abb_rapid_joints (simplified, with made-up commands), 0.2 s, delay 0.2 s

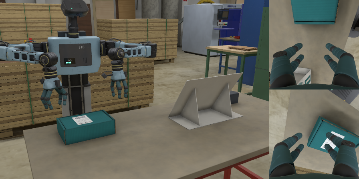R joints 100 43 -100 101 93 -79 -67, 502 -149 971, 10 6 -99, -57 82 -1, 61, tips 18 -38 131, 19 38 131, -19 38 131, -19 -38 131. L joints 90 52 -87 114 83 -90 71, 462 185 975, 14 2 -99, -98 -16 -14, 59, tips 18 38 131, 19 -38 131, -19 -37 131, -19 38 131. Torso joints 694. Base. Camera 1731 -150 1388, -91 30 -28, 32 95 0
T_ROB_R: MoveAbsJ [99.7,42.6,-100.3,100.8,92.9,-79.0,-67.1], v10, fine, tool0;
T_ROB_R: g_MoveTo 60.6;
T_ROB_R: Set_thumb [18.4,-38.4,131.2];
T_ROB_R: Set_index [18.6,38.4,130.9];
T_ROB_R: Set_middle [-18.6,37.9,131.1];
T_ROB_R: Set_ring [-18.6,-37.8,131.2];
T_ROB_L: MoveAbsJ [89.8,52.1,-87.4,114.1,83.0,-89.6,71.4], v10, fine, tool0;
T_ROB_L: g_MoveTo 59.3;
T_ROB_L: Set_thumb [18.4,37.6,131.0];
T_ROB_L: Set_index [18.6,-37.9,130.9];
T_ROB_L: Set_middle [-18.6,-37.4,131.3];
T_ROB_L: Set_ring [-18.6,37.6,131.1];
Set_torso [693.7];
Set_base [0.0,0.0,0.0];

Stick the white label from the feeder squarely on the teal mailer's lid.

T_ROB_R: MoveAbsJ [102.5,51.4,-100.5,101.2,95.0,-82.0,-75.7], v200, fine, tool0;
T_ROB_R: g_MoveTo 60.4;
T_ROB_R: Set_thumb [18.4,-38.2,131.2];
T_ROB_R: Set_index [18.6,37.8,130.9];
T_ROB_R: Set_middle [-18.6,38.3,131.1];
T_ROB_R: Set_ring [-18.6,-38.2,131.2];
T_ROB_L: MoveAbsJ [89.6,52.1,-87.6,114.0,82.8,-89.5,71.4], v10, fine, tool0;
T_ROB_L: g_MoveTo 59.5;
T_ROB_L: Set_thumb [18.4,37.8,131.0];
T_ROB_L: Set_index [18.6,-38.3,130.9];
T_ROB_L: Set_middle [-18.6,-37.8,131.3];
T_ROB_L: Set_ring [-18.6,38.0,131.1];
Set_torso [694.9];
Set_base [-0.1,0.0,0.0];
